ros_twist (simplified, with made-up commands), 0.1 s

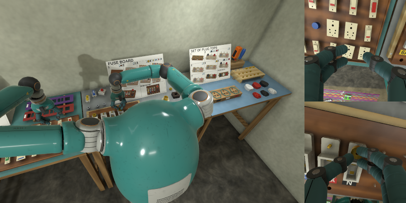R 366 81 77, 1 0 -100, 24 -97 0, 4, tips 0 -11 145, 12 10 147, -12 10 147. L 298 436 173, 1 0 -100, 9 -100 0, 25, tips 0 22 145, 12 -21 146, -12 -21 146. Base. Camera -331 162 856, 63 -28 -72, -35 -93 6

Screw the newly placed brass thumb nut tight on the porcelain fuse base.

right_twist: {linear: {x: -0.007, y: -0.005, z: -0.002}, angular: {x: -0.04, y: 0.04, z: 2.11}}
right_gripper: {position: 0.004}
right_thumb: {thumb_x: 0.000, thumb_y: 0.000, thumb_z: 0.000}
right_index: {index_x: 0.000, index_y: 0.000, index_z: 0.000}
right_middle: {middle_x: 0.000, middle_y: 0.000, middle_z: 0.000}
left_twist: {linear: {x: 0.000, y: 0.000, z: 0.000}, angular: {x: 0.00, y: 0.00, z: 0.00}}
left_gripper: {position: 0.025}
left_thumb: {thumb_x: 0.000, thumb_y: 0.000, thumb_z: 0.000}
left_index: {index_x: 0.000, index_y: 0.000, index_z: 0.000}
left_middle: {middle_x: 0.000, middle_y: 0.000, middle_z: 0.000}
cmd_vel: {linear: {x: 0.000, y: 0.000}, angular: {z: 0.00}}
